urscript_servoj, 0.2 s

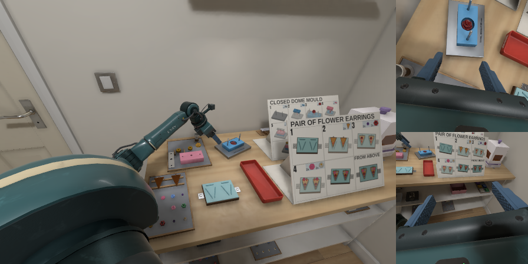R joints -18 50 76 138 -67 82 -32, 299 -342 1128, 77 54 -34, 64 -67 38, 110. L joints 34 51 -11 88 -116 78 -16, 572 411 904, 56 -23 -79, -38 -92 -1, 72. Torso joints 333. Base. Head 44 31. Camera 94 63 1285, 62 60 -51, 70 -72 0
servoj([-0.3119, 0.8791, 1.3297, 2.4021, -1.1679, 1.4361, -0.5517]) # right
rq_move(0) # right
servoj([0.5923, 0.8962, -0.1849, 1.5340, -2.0173, 1.3628, -0.2798]) # left
rq_move(87) # left
set_torso([0.333])
set_base([0.000, 0.000, 0.0000])
set_head([0.7686, 0.5396])

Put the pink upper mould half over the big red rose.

servoj([0.3809, 1.0087, -0.0465, 1.6162, -1.8657, 1.3299, -0.3779]) # left
set_base([0.000, 0.000, -0.0001])
set_head([0.7661, 0.5397])
